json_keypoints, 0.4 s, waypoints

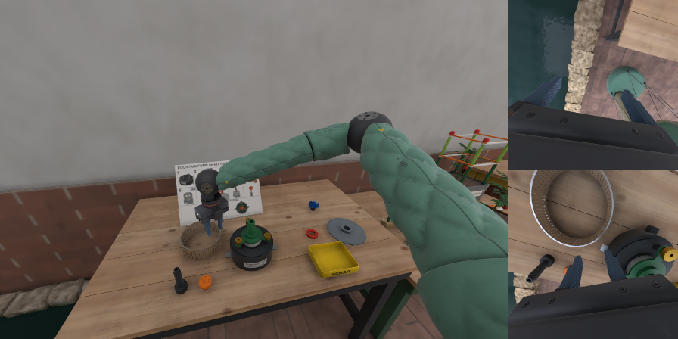R 684 20 134, 0 0 -100, 50 -86 0, 40. L 387 578 342, 0 0 -100, 0 -100 0, 110. Base. Camera 149 -15 641, 88 -19 -44, -21 -98 1
{"right": {"points": [684.3, 19.9, 253.7, 669.2, 46.3, 133.8, 699.5, -5.7, 133.6]}, "left": {"points": [387.2, 577.6, 462.0, 387.0, 512.7, 341.9, 386.9, 642.7, 342.0]}, "base": [0.0, 0.0, 0.000]}

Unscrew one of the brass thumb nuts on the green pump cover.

{"right": {"points": [699.4, -29.4, 277.9, 707.7, 0.0, 158.0, 691.8, -58.1, 157.8]}, "left": {"points": [387.0, 577.6, 462.1, 386.9, 512.9, 342.0, 386.9, 642.9, 342.2]}, "base": [-0.1, -0.1, -0.001]}
